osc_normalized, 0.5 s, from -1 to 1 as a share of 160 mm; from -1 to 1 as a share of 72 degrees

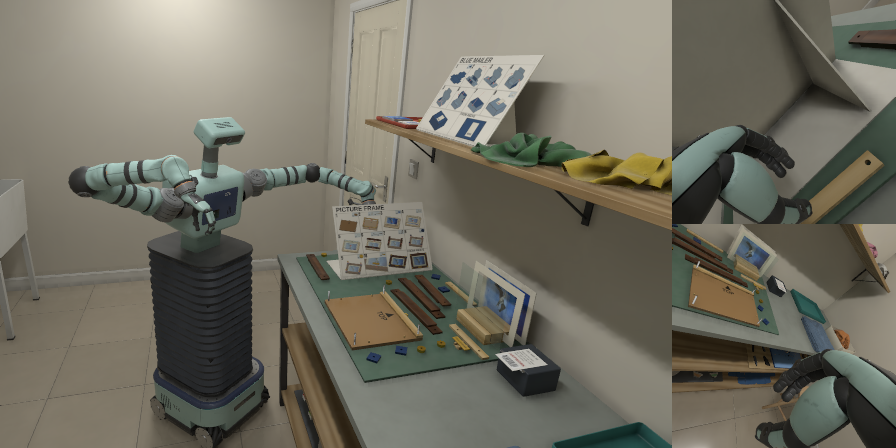R 408 -357 1154, 0 0 -100, 100 3 0, 33, tips 13 17 105, 20 62 105, 6 62 105. L 554 482 937, -1 0 -100, -80 61 1, 33, tips 12 -17 104, 20 -62 106, 5 -62 105. Base. Camera 1416 -1240 1635, -49 81 -33, 85 53 5

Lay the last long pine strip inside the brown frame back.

[-0.002, 0.002, 0.002, 0.000, 0.000, 0.000, 0.19, 0.000, 0.000, 0.000, 0.000, 0.000, 0.000, 0.000, 0.000, 0.000, 0.083, 0.065, -0.122, 0.000, -0.004, -0.046, 0.17, 0.000, 0.000, 0.000, 0.000, 0.000, 0.000, 0.000, 0.000, 0.000, 0.000, 0.000, 0.000]
